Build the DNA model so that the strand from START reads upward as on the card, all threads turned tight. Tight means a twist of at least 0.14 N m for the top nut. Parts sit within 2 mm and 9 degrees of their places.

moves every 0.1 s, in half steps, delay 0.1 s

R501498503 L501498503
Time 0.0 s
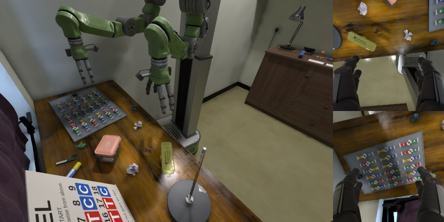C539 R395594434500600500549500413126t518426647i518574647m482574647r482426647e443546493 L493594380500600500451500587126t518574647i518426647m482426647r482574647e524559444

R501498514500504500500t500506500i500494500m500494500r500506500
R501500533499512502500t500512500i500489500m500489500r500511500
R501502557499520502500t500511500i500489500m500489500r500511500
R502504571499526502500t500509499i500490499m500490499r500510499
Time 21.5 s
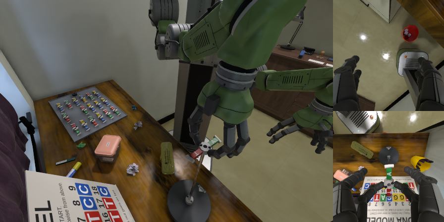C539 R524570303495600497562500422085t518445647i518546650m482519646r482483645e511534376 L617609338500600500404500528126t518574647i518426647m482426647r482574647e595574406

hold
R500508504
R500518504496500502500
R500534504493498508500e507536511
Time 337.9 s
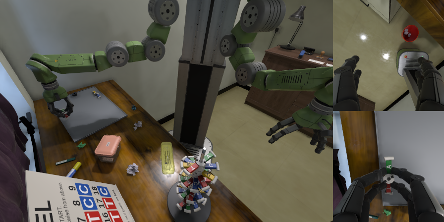C539 R372629397500600500573501569005t519490646i518512646m482511646r482489645e443563426 L617608338500600500404500528126t518574647i518426647m482426647r482574647e595574406

R568444429499514497500
R575442421499516497500
R580442417499518497500
R584442415498518499500
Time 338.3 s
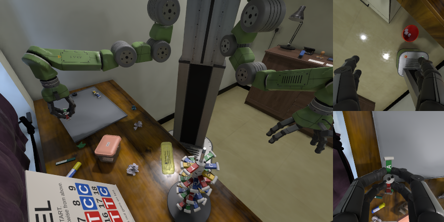C539 R386617382500600500580500560005t519490646i518512646m482511646r482489645e452561421 L617608338500600500404500528126t518574647i518426647m482426647r482574647e595574406

R589442414499520497500
R591442415499522497500
R592442413498522496500
R593444416498522496500
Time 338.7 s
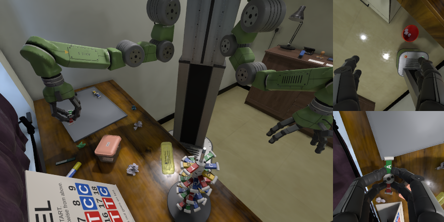C539 R403607366500600499587501549005t519490646i518512646m482511646r482489645e460559416 L617608338500600500404500528126t518574647i518426647m482426647r482574647e595574406

R594442417498524496500
R597442420498524499500
R598444421498524499500
R599446424498524499500e531466460
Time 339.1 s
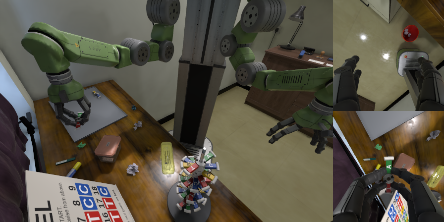C539 R425593346500600497595501532005t519490646i518512646m482511646r482489645e467554409 L617608338500600500404500528126t518574647i518426647m482426647r482574647e595574406

R600444427498524499500e532462458
R603444429499524497500e533464457
R604448432499524497500
R606448433498524499500
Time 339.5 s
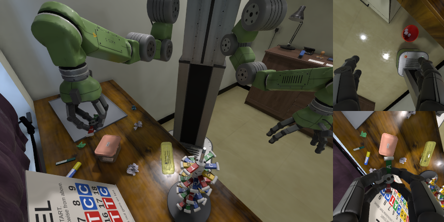C539 R447582330500600497599500514005t519490646i518512646m482511646r482489645e474547400 L617608338500600500404500528126t518574647i518426647m482426647r482574647e595573406

R608450436498524499500
R612450441500522500500
R613452444501522498500
R613456447501520498500
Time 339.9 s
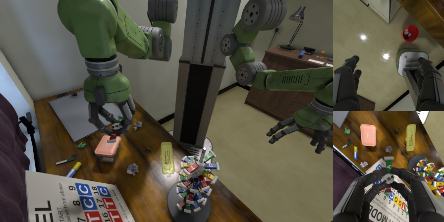C539 R470572316499600498600501497005t519490646i518512646m482511646r482489645e483540390 L617608338500600500404500528126t518574647i518426647m482426647r482574647e594574406

R613460451498520499500
R611466459498518499500
R605472465498518499500
R599482471498516499500
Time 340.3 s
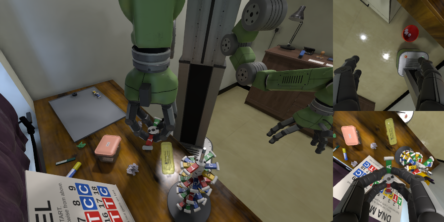C539 R494564306499600499598501482005t519490646i518512646m482511646r482489645e494531380 L617609338500600500404500528126t518574647i518426647m482426647r482574647e594574406

R591492477498514499500
R580502483499512497500
R568508487501510498500
R554512492501508498500
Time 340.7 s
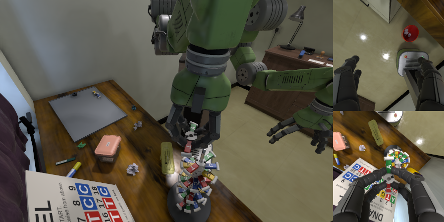C539 R512563302499600499596501473005t519490646i518512646m482511646r482489645e504529374 L618609338500600500404500528126t518574647i518426647m482426647r482574647e594574406

R540512496501506498500
R521510501
R505508503
hold
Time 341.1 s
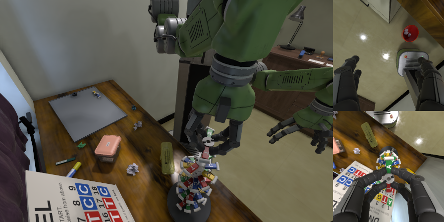C539 R521565300499600501595501469005t519490646i518512646m482511646r482489645e509530371 L618609338500600500404500528126t518574647i518426647m482426647r482574647e594573406

R498500503498500499500
hold
hold
hold
hold
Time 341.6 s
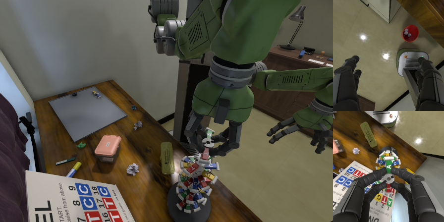C539 R521566300500600500595500469005t519490646i518512646m482511646r482489645e509531371 L617609338500600500404500528126t518574647i518426647m482426647r482574647e594573406

R495500504
R494500506
R494498506
hold
hold
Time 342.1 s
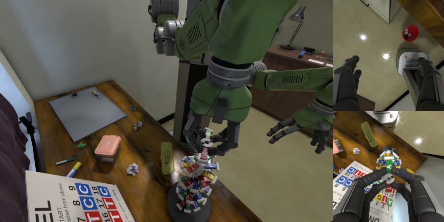C539 R521566300500600500595500469005t519490646i518512646m482511646r482489645e508531371 L617608338500600500404500528126t518574647i518426647m482426647r482574647e594573406

hold
R500502504500498500500
R499506506500496500500
R497510505
R498510503
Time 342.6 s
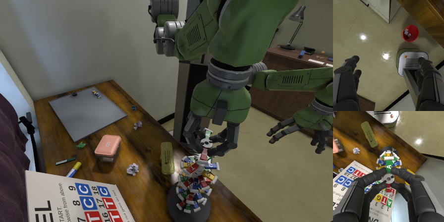C539 R521567300500600500596500470005t519490646i518512646m482511646r482489645e508532371 L617609338500600500404500528126t518574647i518426647m482426647r482574647e594573406

R498514503
R498514503
R498510503
Rt500523487i500464476m500466478r500532481
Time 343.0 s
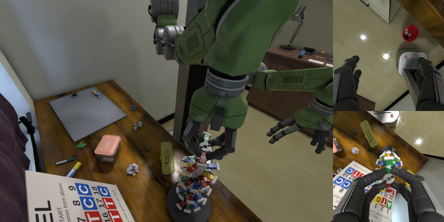C539 R521570300500600500596500470005t519490646i518512646m482511646r482489645e508535372 L617609338500600500404500528126t518574647i518426647m482426647r482574647e594573406

hold
hold
R498506503
R498514503
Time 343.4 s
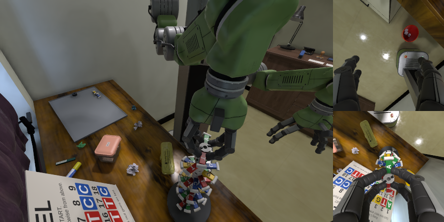C539 R521571300500600500596500470005t519490646i518511646m482511646r482489645e508535372 L617609338500600500404500528126t518574647i518426647m482426647r482574647e594573406

R498526503
R498534503
R498546503i500465478m500467479
R498556503t500524486i500466480m500467480r500533480
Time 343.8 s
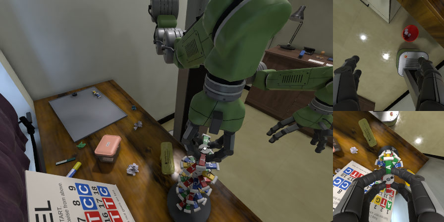C539 R521573300500600498596499470005t519490646i518511645m482510645r482489645e508538371 L618608338500600500404500528126t518574647i518426647m482426647r482574647e594573406

R497542501
R498514503
R497502505
R497500505
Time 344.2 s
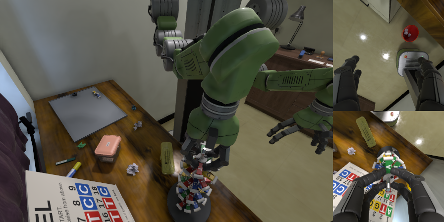C539 R521581300500600500596500470005t519490646i518511645m482510645r482489645e508544372 L617609338500600500404500528126t518574647i518426647m482426647r482574647e594573406

hold
hold
hold
Rt500519490i500473485m500474485r500526486
Rt500507497i500490496m500490496r500509496
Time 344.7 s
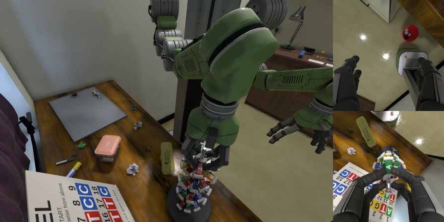C539 R521581300500600500596500470005t519490646i518511645m482510645r482489645e508545372 L618609338500600500404500528126t518574647i518426647m482426647r482574647e594573406

Rt500499500i500500501m500500501r500499500
Rt500499500i500501500m500501500
Rt500499500i500501500m500501500r500499500
R498498503t500498499i500502499m500502499r500499499
R498492503t500494500i500505500m500505500r500495500
R498482503i500506500m500507500r500494501
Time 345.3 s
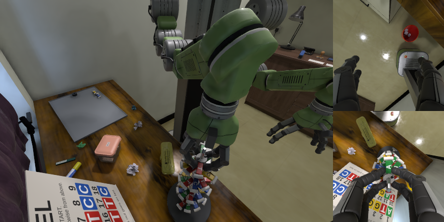C539 R521581300500600500596500470010t519487646i518514646m482513646r482487646e508544372 L617609338500600500404500528126t518574647i518426647m482426647r482574647e594573406

R498472503m500505500
R498462503t500498500i500502500
R501450503m500501500
R499442502
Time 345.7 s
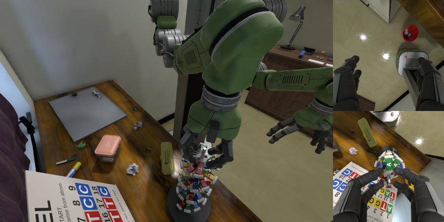C539 R521576300500600500596500470022t519481646i518519646m482519646r482481647e508540372 L617608338500600500404500528126t518574647i518426647m482426647r482574647e594573406

R498444503
R494452506500498500500
R480466509
R462478512498496499500
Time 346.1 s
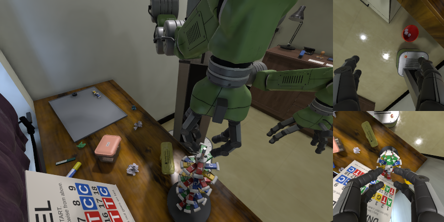C539 R520565300500600500596500471023t519481646i518519646m482519646r482481647e508530372 L617609338500600500404500528126t518574647i518426647m482426647r482574647e594573406

R442492519498494499500
R427500524497492501500
R413510532499492502500
R403516537499490502500
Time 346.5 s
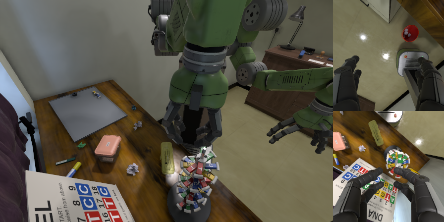C539 R509563303500600498597500475023t519481646i518519646m482519646r482481647e502529376 L617609338500600500404500528126t518574647i518426647m482426647r482574647e594573406

R394522541500488500500
R386526546500486500500
R380530552502486501500
R380534556502486501500
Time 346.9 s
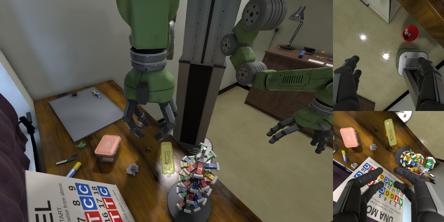C539 R491566310500600497598499482023t519481646i518519646m482519646r482481647e492534384 L617608338500600500404500528126t518574647i518426647m482426647r482574647e595573406

R381536562502484501500
R384536566502482501500
R386536569502482501500
R390536574503484502500
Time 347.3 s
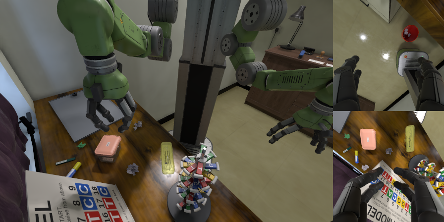C539 R462574323501600497600499495023t519481646i518519646m482519646r482481647e481540394 L617608338500600500404500528126t518574647i518426647m482426647r482574647e595573406

R393536578503482502500
R395538582503482502500
R401540588502482501500
R406540591502482501500e473532545
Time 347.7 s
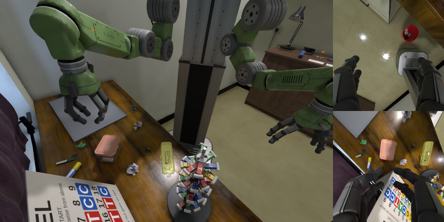C539 R442581337501600498600500507023t519481646i518519646m482519646r482481647e474545404 L617608338500600500404500528126t518574647i518426647m482426647r482574647e595573406

R410540595502482501500
R415540599502480501500
R420538602502480501500
R427542606503482502500
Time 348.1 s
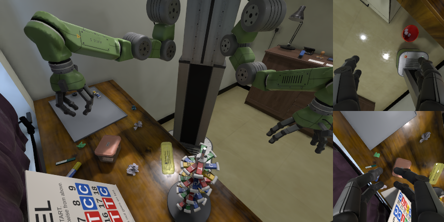C539 R420591359501600499598500522023t519481646i518519646m482519646r482481647e468551415 L617608338500600500404500528126t518574647i518426647m482426647r482574647e595574406

R433542609503482502500
R437544614502482501500
R442544617502482501500
R448544618501482503500
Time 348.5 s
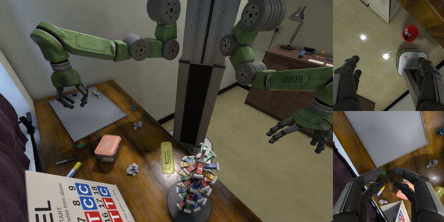C539 R406599378501600500594499534023t519481646i518519646m482519646r482481647e466555425 L617608338500600500404500528126t518574647i518426647m482426647r482574647e595574406

R454544619501482503500
R459546620502482501500
R464546618502482501500
R469546619502484501500
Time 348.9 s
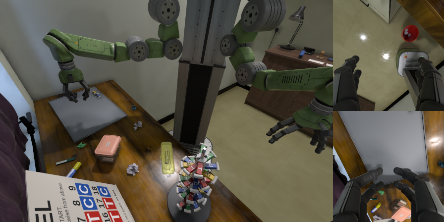C539 R394610407500600500588500548023t519481646i518519646m482519646r482481647e465559434 L617608338500600500404500528126t518574647i518426647m482426647r482574647e595574406

R474546617502484501500
R480544616502486501500
R483542611501486503500
R487540607499486502500
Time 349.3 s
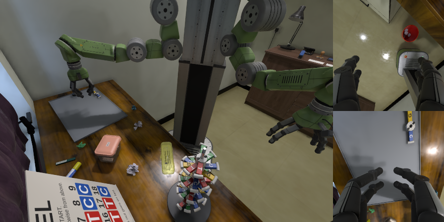C539 R387620431501600500582500558023t519481646i518519646m482519646r482481647e463562441 L617608338500600500404500528126t518574647i518426647m482426647r482574647e595574406

R491538597500488500500
R493534589502490501500
R496530577502490501500
R498524566502492501500
